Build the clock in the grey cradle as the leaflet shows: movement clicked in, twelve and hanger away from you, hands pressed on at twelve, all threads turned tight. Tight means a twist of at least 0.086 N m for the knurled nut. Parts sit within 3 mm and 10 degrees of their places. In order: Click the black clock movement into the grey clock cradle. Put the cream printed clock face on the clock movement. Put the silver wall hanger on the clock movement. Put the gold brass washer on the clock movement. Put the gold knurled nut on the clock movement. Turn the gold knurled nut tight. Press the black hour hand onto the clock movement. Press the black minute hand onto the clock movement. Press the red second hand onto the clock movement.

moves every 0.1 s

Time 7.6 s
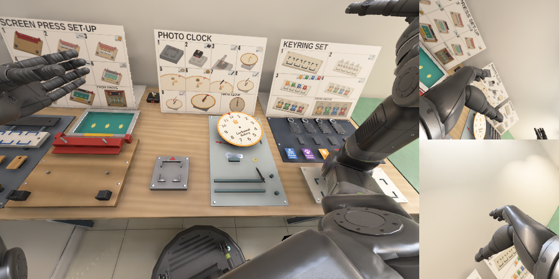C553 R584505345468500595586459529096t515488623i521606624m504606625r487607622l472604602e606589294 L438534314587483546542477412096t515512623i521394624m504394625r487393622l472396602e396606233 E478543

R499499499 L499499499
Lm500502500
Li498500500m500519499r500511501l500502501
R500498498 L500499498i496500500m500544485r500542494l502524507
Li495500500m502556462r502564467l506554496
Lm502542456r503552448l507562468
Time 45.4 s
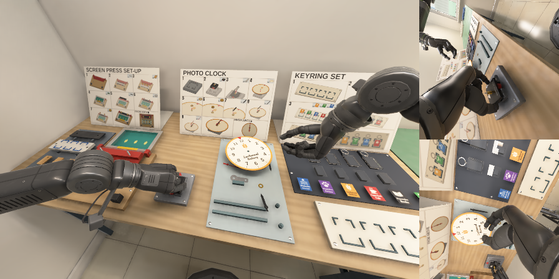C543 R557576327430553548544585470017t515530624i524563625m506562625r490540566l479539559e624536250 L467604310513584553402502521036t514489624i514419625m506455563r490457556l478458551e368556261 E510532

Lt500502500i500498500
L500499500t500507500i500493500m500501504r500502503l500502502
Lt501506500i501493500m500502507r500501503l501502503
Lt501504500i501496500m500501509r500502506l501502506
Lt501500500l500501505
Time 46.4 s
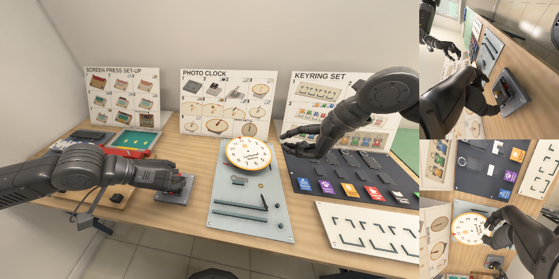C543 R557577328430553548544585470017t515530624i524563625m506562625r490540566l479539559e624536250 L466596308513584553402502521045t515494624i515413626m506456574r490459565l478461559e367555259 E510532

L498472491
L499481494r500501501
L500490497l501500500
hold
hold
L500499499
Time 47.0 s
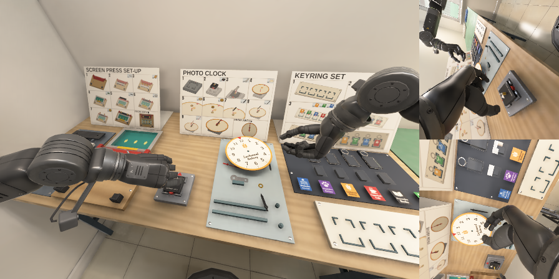C543 R557577328430553548544585470017t515530624i524563625m506562625r490540566l479539559e624536250 L466589306513584553402502521045t515494624i515413626m506456574r490460566l479461559e366554257 E510532

B499499500
B493493499
B482483499
B472475498
B469472498
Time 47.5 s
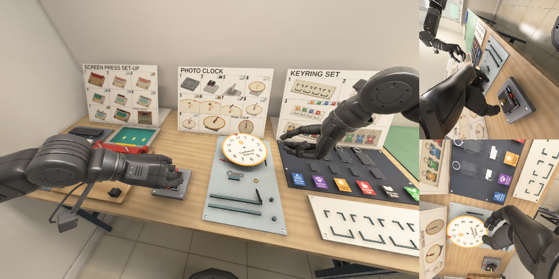C543 R557577327430553548544585469017t515530624i524563625m506562625r490540566l479539559e625536247 L467589305513584553402502521045t515494624i515413626m506456574r490460566l479461559e367553256 E510532

B473476498
B484485499
hold
hold
hold
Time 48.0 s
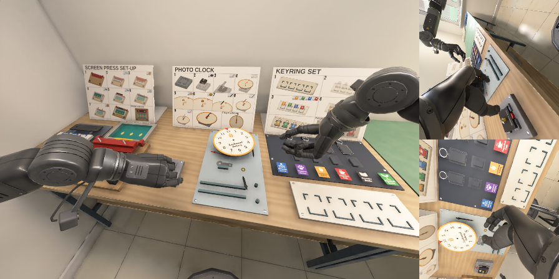C543 R556577328430553548544585470017t515530624i524563625m506562625r490540566l479539559e624536250 L466589306513584553402502521045t515494624i515413626m506456574r490460566l479461559e366554257 E510532

hold
hold
hold
hold
hold
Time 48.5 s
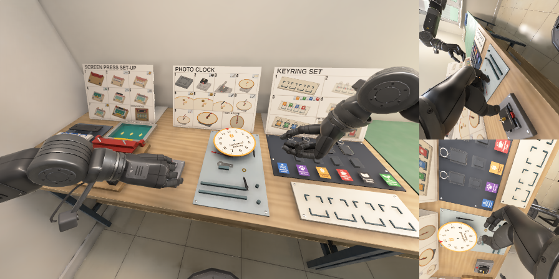C543 R557577328430553548543585470017t515530624i524563625m506562625r490540566l479539559e624536250 L466589306513584553402501521045t515494624i515413626m506456574r490460566l479461559e366554258 E510532

hold
hold
R500501500
R496510508501500501500
R491522518
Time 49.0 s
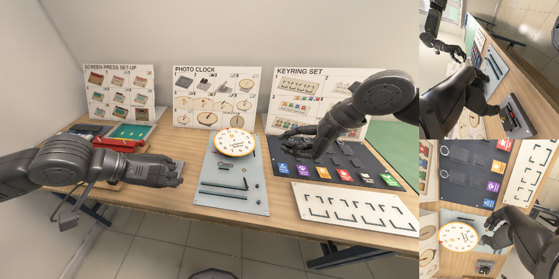C543 R556579330430552548543585470017t515530624i524563625m506562625r490540566l479539559e624536251 L466589306513584553402502521045t515494624i515413626m506456574r490460566l479461559e366554258 E510532

R487532526501501502500
R485535528502501502500
R484534524
R484530517
R485526512
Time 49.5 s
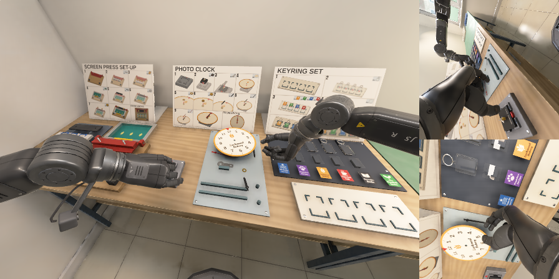C543 R548595341429550550541586471017t515530624i524563625m506562625r490540566l479539559e618543261 L466589306513584553402502521045t515494624i515413626m506456574r490460566l479461559e366554257 E510532

R487522509
R492513505e493503509
R496506502e496498504
Re499498501
hold
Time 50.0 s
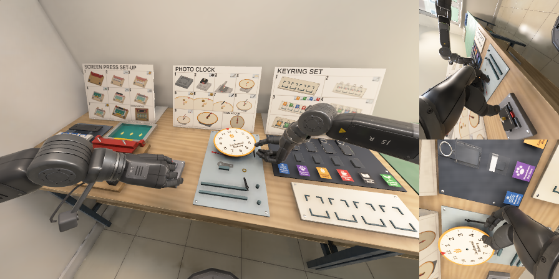C543 R545600343429550550541587471017t515530624i524563625m506562625r490540566l479539559e615544265 L466589306513584553402502521045t515494624i515413626m506456574r490460566l479461559e366553257 E510532

hold
hold
hold
R498501501501500501500
R495504503501500502500
R493505505501500502500
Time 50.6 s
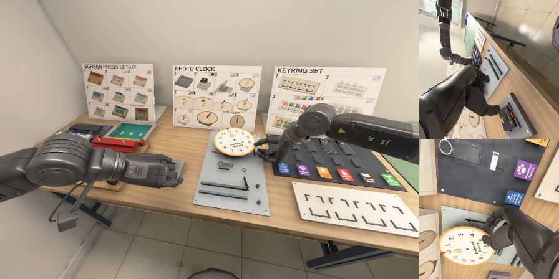C543 R544601344429549550540587472017t515530624i524563625m506562625r490540566l479539559e615545266 L466589306513584553402502521045t515494624i515413626m506456574r490460566l479461559e366553257 E510532

R492504505502500502500
R491503505502500503500
R491502505503500504500
R493501504
R496500503502500503500
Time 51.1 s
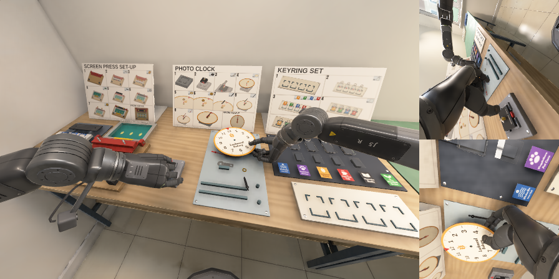C543 R540603347427544552536590475017t515530624i524563625m506562625r490540566l479539559e613547268 L466589306513584553402502521045t515494624i515413626m506456574r490460566l479461559e366553257 E510532

R498500501
hold
hold
R500498499501500501500t500503500i500498500m500497500
Rt500506500i500495500m500495500
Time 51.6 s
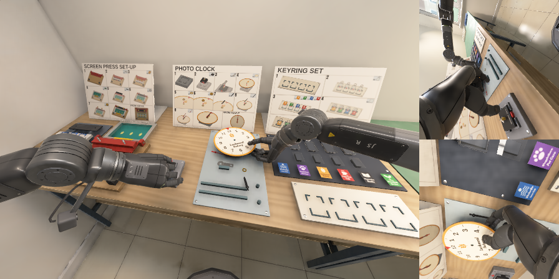C543 R539603348426541552534591476014t515532625i524562625m506561626r490540566l479539559e613548268 L466589306513584553402502521045t515494624i515413626m506456574r490460566l479461559e366553257 E510532

R501499499502500503500m500495500
R501500499503500504500t500505500i500495500m500494500
R501501498503500504500t500505500i500495500m500495500
R501500498503500504500t500505500i500495500m500494500
R501500499503500504500t500505500i500495500m500498500
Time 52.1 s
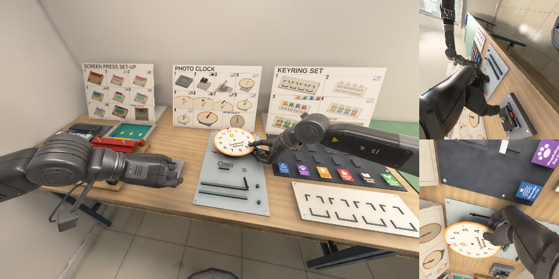C543 R539603347423535554528594480001t515538625i524555626m506554626r490540566l479539559e615550266 L466589306513584553402502521045t515494624i515413626m506456574r490460566l479461559e366553257 E510532

R501499499504500505500t501507498i499497499m500496498
R501496499506500508500t502520491i498492496m499490494r500501498l500501498
R501494498507500511500t504531484i496486493m499485491r500500497l500500497
R501490498509500513500t504533482i496484492m499483490r500500497l501500497
R501488498510500514500r500500497l501501498
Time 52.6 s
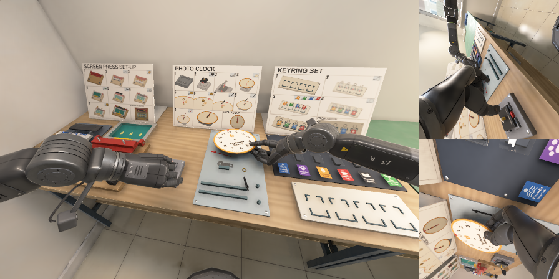C543 R540600347419516557513599491000t515541624i520554625m504552625r490540563l479539556e620555261 L466589306513584553402502521045t515494624i515413626m506456574r490460566l479461559e366553257 E510532

R501482499510500513500i498483492r500500497l501501498
R501479499508500511500i501482492m500486492r500500497l500500498
R500476499506500508500r500500497l500500498
R500477499503499505500t502531483i503481491m500488493l500500498
R500483499r500501497l500501498
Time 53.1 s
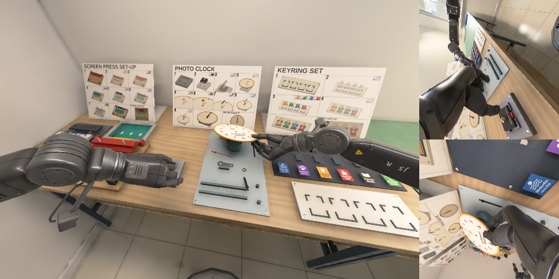C543 R540590347418499557499600500000t517541624i519554625m505550624r490540559l479540553e623558256 L466589306513584553402502521045t515494624i515413626m506456574r490460566l479461559e366553257 E510532

R500490500501500501500
Rt499532483i499483492l500501498
hold
Rt498532483i498484493r500501499l500501499
hold
